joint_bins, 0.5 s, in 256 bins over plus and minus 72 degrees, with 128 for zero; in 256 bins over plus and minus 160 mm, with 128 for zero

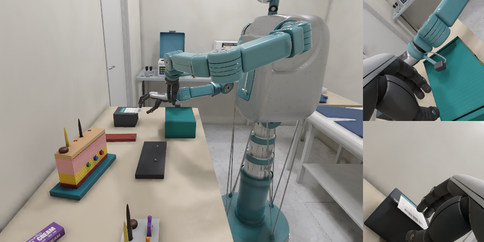R joints 23 11 -36 81 -48 -35 71, 610 -122 885, 65 0 -76, 76 0 65, 34, tips 15 22 124, 21 71 126, 4 72 125. L joints 79 33 -86 98 87 -51 -18, 460 39 980, 0 0 -100, -21 98 0, 26, tips 15 -27 124, 21 -67 126, 4 -67 125. Torso joints 369. Base. Camera 451 1059 1293, -3 -93 -37, -100 2 3

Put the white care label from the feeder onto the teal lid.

134 124 130 116 125 133 131 91 128 128 128 128 128 128 128 128 128 128 128 128 128 128 128 128 69 128 128 128 128 128 128 128 128 128 128 128 128 128
